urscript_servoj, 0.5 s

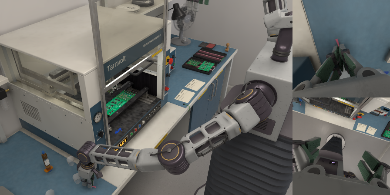R joints 159 17 -118 75 -27 107 -129, 427 -49 741, 0 0 -100, 0 -100 0, 112. L joints 46 51 -50 49 -113 68 -172, 638 610 20, 13 4 -99, -27 96 0, 2. Torso joints 436. Camera -57 1144 1117, 45 -68 -58, -84 -54 -1
servoj([2.7819, 0.2907, -2.0650, 1.3135, -0.4769, 1.8704, -2.2515]) # right
rq_move(0) # right
servoj([0.8109, 0.8937, -0.8802, 0.8623, -1.9704, 1.1823, -3.0036]) # left
rq_move(250) # left
set_torso([0.436])

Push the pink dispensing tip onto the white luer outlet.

servoj([2.7845, 0.2972, -2.0654, 1.3195, -0.4774, 1.8702, -2.2513]) # right
servoj([0.6338, 1.1842, -0.8155, 1.3153, -1.8668, 1.1633, -2.6933]) # left
rq_move(254) # left
